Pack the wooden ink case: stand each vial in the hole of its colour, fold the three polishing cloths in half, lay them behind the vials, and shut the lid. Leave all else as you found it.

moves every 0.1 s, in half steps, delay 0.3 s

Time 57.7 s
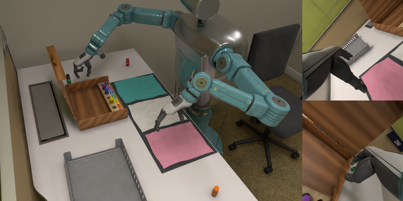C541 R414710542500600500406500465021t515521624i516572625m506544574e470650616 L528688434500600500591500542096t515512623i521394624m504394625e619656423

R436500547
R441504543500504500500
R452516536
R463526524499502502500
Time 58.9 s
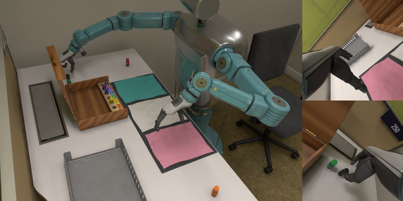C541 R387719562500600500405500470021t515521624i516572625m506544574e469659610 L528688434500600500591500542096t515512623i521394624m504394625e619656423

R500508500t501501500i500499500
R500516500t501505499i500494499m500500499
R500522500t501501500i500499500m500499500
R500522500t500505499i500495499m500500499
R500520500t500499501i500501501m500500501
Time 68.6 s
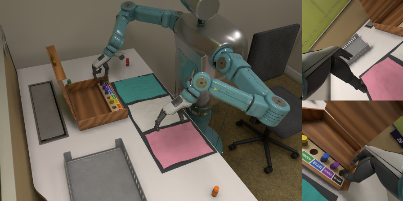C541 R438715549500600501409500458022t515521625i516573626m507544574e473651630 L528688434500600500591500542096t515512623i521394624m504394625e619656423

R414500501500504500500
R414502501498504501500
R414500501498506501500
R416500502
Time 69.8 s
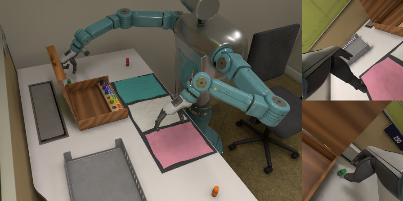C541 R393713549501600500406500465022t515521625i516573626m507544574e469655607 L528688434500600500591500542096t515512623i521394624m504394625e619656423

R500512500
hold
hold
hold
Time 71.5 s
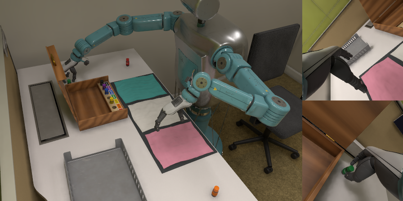C541 R392726549500600500406500466018t515524624i516570625m506544574e469662603 L528688434500600500591500542096t515512623i521394624m504394625e619656423

Rt500505500i500495500
Rt500504500i500495500
Rt500504500i500495500
Rt500504500i500495500
Rt500503499i500497499
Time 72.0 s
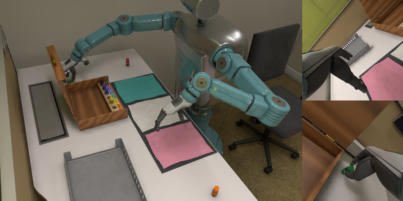C541 R392726549500600500406500466010t515530624i516566625m506544574e469662603 L528688434500600500591500542096t515512623i521394624m504394625e619656423

Rt500507498i501493498m500500498
Rt500509497i501491497m500500497
Ri501492497m500500497
Rt501510497i501490497m500500497
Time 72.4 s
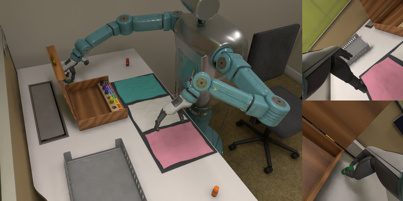C541 R392726549500600500406500466006t515532625i515562626m506544574e469662603 L528688434500600500591500542096t515512623i521394624m504394625e619656423

Rm500500497
Rm500500497
hold
R500498500t501511497i502489497m500500497
R500484500t501513496i502487496m500500497
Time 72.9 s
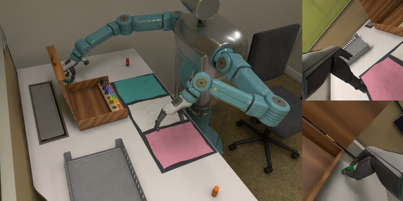C541 R392726549500600500406500466005t515533624i515562625m507544570e469662603 L528688434500600500591500542096t515512623i521394624m504394625e619656423

R500466500m500500497
R500448500m500500497
R502438501500498500500
R509426498
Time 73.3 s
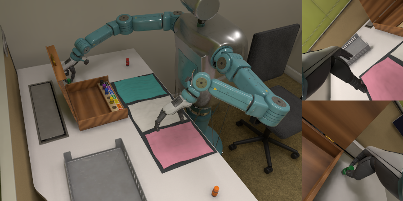C541 R392724549500600500406500466005t515533624i515562625m507544566e469661604 L528688434500600500591500542096t515512623i521394624m504394625e619656423

R520424498
R545440495e506454543
R571464494
R584484486
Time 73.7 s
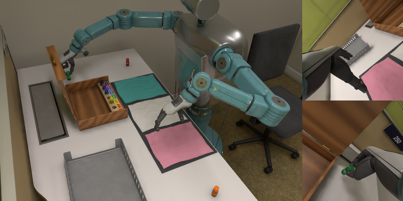C541 R393710549500600500406500465005t515533624i515562625m507544563e469655607 L528688434500600500591500542096t515512623i521394624m504394625e619656423

R585496473500498500500
R584500463500496500500
R582502458501496498500
R580502455501496498500
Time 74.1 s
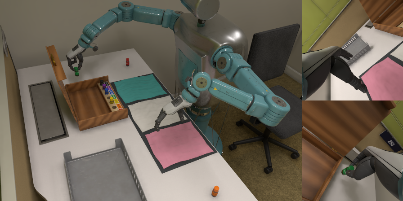C541 R408703547499600500406500465005t515533624i515562625m507544563e470647616 L528688434500600500591500542096t515512623i521394624m504394625e619656423

R579502453501496498500
R578500450498496499500
R578500450498494499500
R579500453
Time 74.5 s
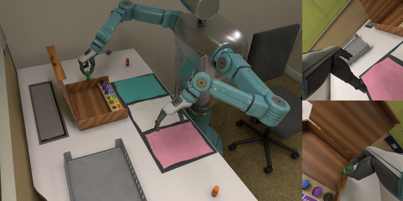C541 R425703538499600500407499462005t515533624i515562625m507544563e470646617 L528688434500600500591500542096t515512623i521394624m504394625e619656423

R576502454501496498500
R572508457501496498500
R561518464500496500500
R541534475
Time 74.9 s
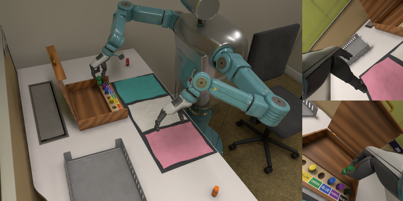C541 R442703527499600499409499459005t515533624i515562625m507544563e470645612 L528688434500600500591500542096t515512623i521394624m504394625e619656423

R523546486501498498500
R507548496e499518489
R500542500
R500530500
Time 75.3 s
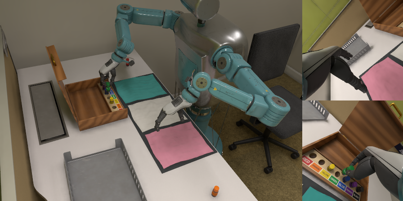C541 R453709521499600499410499457005t515533624i515562625m507544563e469647605 L528688434500600500591500542096t515512623i521394624m504394625e619656423

R500522500t502513496m500501499
R500512500
hold
hold
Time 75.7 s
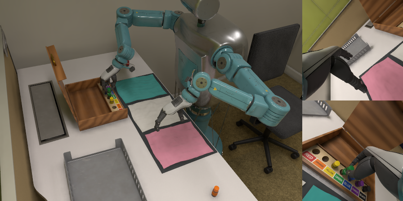C541 R454716520500600500410500457005t515533624i515562625m507544563e469651603 L528688434500600500591500542096t515512623i521394624m504394625e619656423

R500500500
R498504499
R499506498
R499508498
R500508500
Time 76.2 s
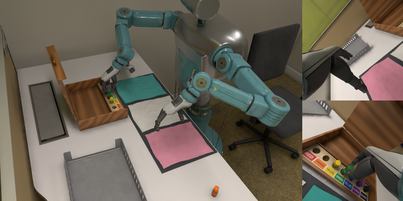C541 R454718520500600500410500457006t515533624i515562625m507545562e469651603 L528688434500600500591500542096t515512623i521394624m504394625e619656423

R500510500
R500510500
R500510500
R500508500
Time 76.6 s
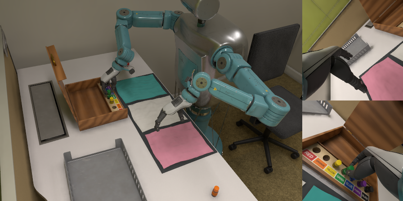C541 R454719520500600500410500457006t515533624i515562625m507545562e469652602 L528688434500600500591500542096t515512623i521394624m504394625e619656423

R500508500
R500508500
R500508500
R500508500
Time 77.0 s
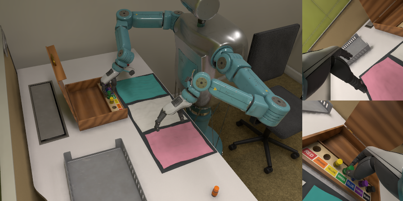C541 R453721520500600500410500457006t515533624i515562625m507545562e469654602 L528688434500600500591500542096t515512623i521394624m504394625e619656423

R500510500
R500510500
R500510500
R500508500
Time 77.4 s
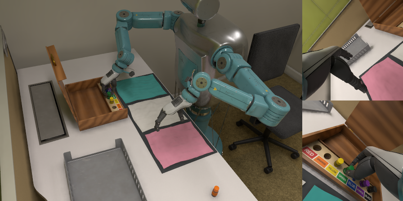C541 R453723520500600500410500457006t515533624i515562625m507545562e469655602 L528688434500600500591500542096t515512623i521394624m504394625e619656423

R500510500
R500500500
hold
hold
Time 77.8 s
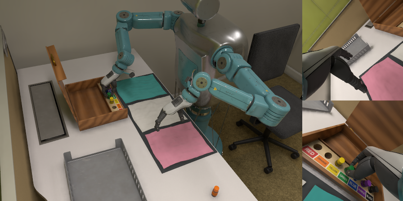C541 R454724520500600499410500457005t515533624i515561625m507545562e469655602 L528688434500600500591500542096t515512623i521394624m504394625e619656423

hold
hold
hold
Rt501507498i501493498
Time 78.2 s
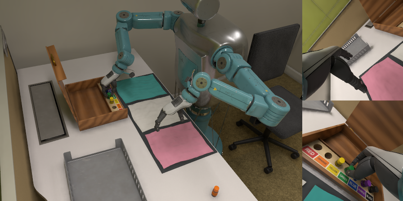C541 R454724520500600500410500457005t515533624i515561625m507545562e469655601 L528688434500600500591500542096t515512623i521394624m504394625e619656423

Rt500501500i500499500
Rt500499500i500501500
Rt500499500i500502500
Rt500498500i500502500
Rt500498500i500503500
Rt500491500i500508500m500499504
hold
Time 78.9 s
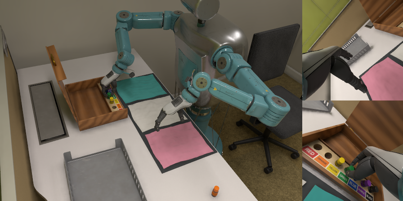C541 R454724520500600500410500457009t515531624i515564626m507545562e469655601 L528688434500600500591500542096t515512623i521394624m504394625e619656423

Rm500500506
Rm500500506
Rm499500506
Rm499499505
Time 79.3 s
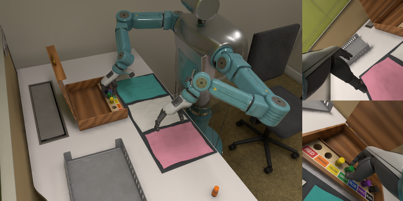C541 R454724520500600500410500457018t515524624i515570626m507544565e469655601 L528688434500600500591500542096t515512623i521394624m504394625e619656423

Rm500500502
Rm500500502
hold
hold
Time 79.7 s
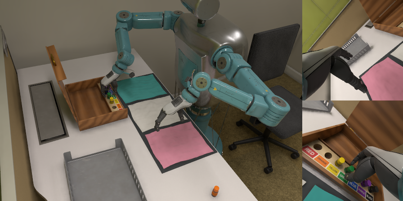C541 R454724520500600500410500457021t515522624i515572626m506544572e469655601 L528688434500600500591500542096t515512623i521394624m504394625e619656423

R499484502
R499466502
R501450502
R502446509
R500454535500496500500
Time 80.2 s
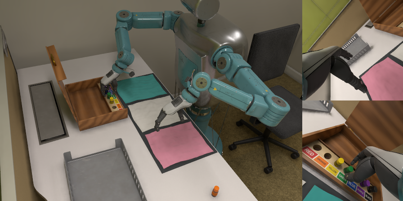C541 R453722520500600500410500457021t515522624i515572626m506544574e469655602 L528688434500600500591500542096t515512623i521394624m504394625e619656423

R500468563500494500500
R499484581500494500500
R499496587502492501500
R500502590502492501500
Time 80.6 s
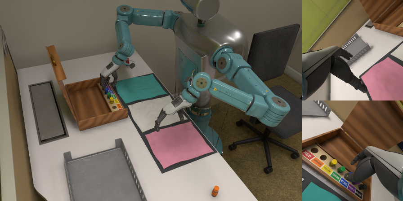C541 R454712525500600499411500455021t515522624i515572626m506544574e469649607 L528689434500600500591500542096t515512623i521394624m504394625e619656423

R500504590500492500500
R500504590500492500500
R501502588500492500500
R499502587501494498500
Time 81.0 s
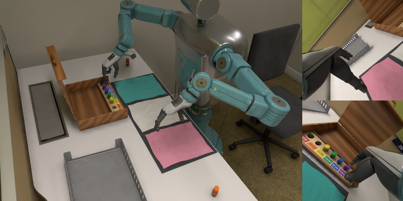C541 R453711546499600500413499450021t515522624i515572626m506544574e474649631 L528688434500600500591500542096t515512623i521394624m504394625e619656423

R498502589501494498500
R500504590502492501500
R503504589502492501500
R507502588500492500500
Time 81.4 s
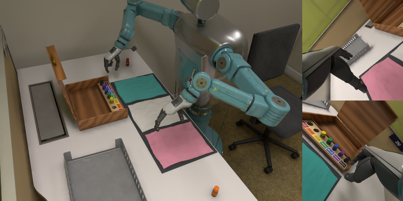C541 R453711563500600499416499446021t515522624i515572626m506544574e481650646 L528688434500600500591500542096t515512623i521394624m504394625e619656423

R511502587501494498500
R520504585501494498500
R527504583500494500500
R537504578500494500500e599518546
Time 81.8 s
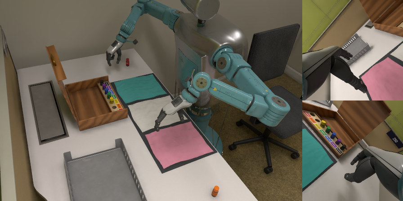C541 R454712582499600500419499441021t515522624i515572626m506544574e497652663 L528688434500600500591500542096t515512623i521394624m504394625e619656423

R545504574502496501500e599520538
R545506566502496499500e595518531
R543504559501496498500e588512520
R539506551500496500500e578508511
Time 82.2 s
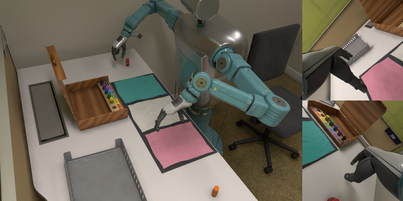C541 R461713599499600499422499438021t515522624i515572626m506544574e516655674 L528689434500600500591500542096t515512623i521394624m504394625e619656423

R533510543e569504508
R522520530e543502503
R512526516e520498502
R504526507e502500499
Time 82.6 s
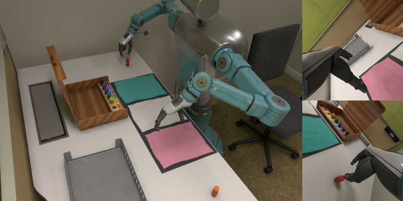C541 R470714611499600500423499436021t515522624i515572626m506544574e536658679 L528688434500600500591500542096t515512623i521394624m504394625e619656423

R501520502e496500499
R500512500e496502499
hold
R500500500500498500500
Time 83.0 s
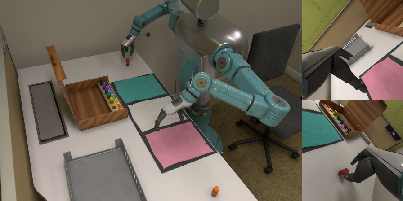C541 R472719614499600500423499436021t515522624i515572626m506544574e542658680 L528688434500600500591500542096t515512623i521394624m504394625e619656423

hold
hold
R496508499t501502500i500498500
R496516499501502498500t500504499i500495499m500500499
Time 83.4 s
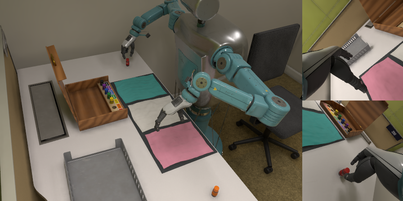C541 R472720614499600500424499435021t515522624i515572626m506544574e542658680 L528688434500600500591500542096t515512623i521394624m504394625e619656423

R496520499t500502500i500498500m500500501e482490499
R498520501t500504499i500496499m500500499e484484499
R500520500t500500501i500501500m500500501e487484500
R500518500t500499500
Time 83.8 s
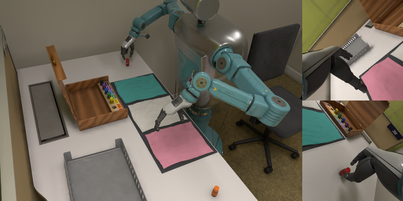C541 R472722614500600500423500436018t515524624i515569625m506544574e540658679 L528688434500600500591500542096t515512623i521394624m504394625e619656423

R500512500
Rt500499500
hold
hold
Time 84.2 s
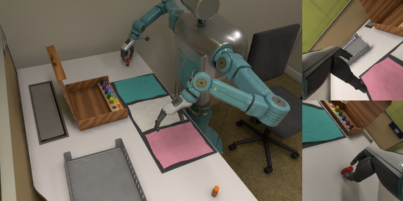C541 R471726614500600500423500436017t515524624i516570625m506543575e537656679 L528688434500600500591500542096t515512623i521394624m504394625e619656423

Rt500505500i499496500
hold
Rt500505500i500496500
Rt500504500i500495500
Rt500504500
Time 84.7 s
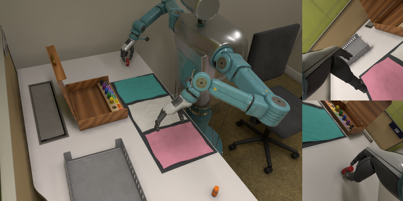C541 R472726614500600500423500436015t515526624i515568625m506543575e537656679 L528688434500600500591500542096t515512623i521394624m504394625e619656423

Rt500504500i500495500
Rt500504500i501495500
Rt500501499i500498499m500500499
Rt501505498i501495498m500500498
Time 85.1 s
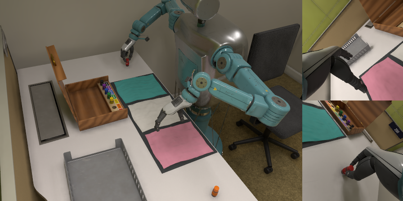C541 R472726614500600500423500436008t515531624i515564625m506543575e537656679 L528688434500600500591500542096t515512623i521394624m504394625e619656423

Rt501509497i501492497m500500497
Rm500500497
Rm500500497
Rm500500497
